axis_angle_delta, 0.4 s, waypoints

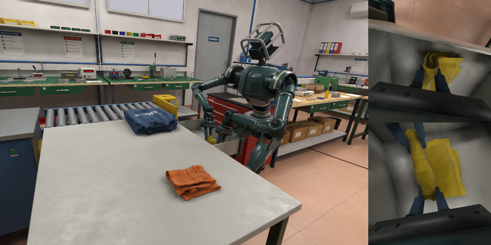R 352 -80 710, 20 44 -88, 98 -8 19, 26. L 354 44 715, 21 -10 -97, 98 2 20, 25. Base. Camera 1205 970 1274, -49 -81 -33, -86 50 6

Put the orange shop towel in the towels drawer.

right position: -0.1 -0.1 0.3; rotation: 0.58 -0.34 -0.74 0.3; gripper: 4.9
left position: 0.0 0.0 0.4; rotation: 0.61 -0.59 0.53 0.3; gripper: 4.8
base: 0.0 0.0 0.0
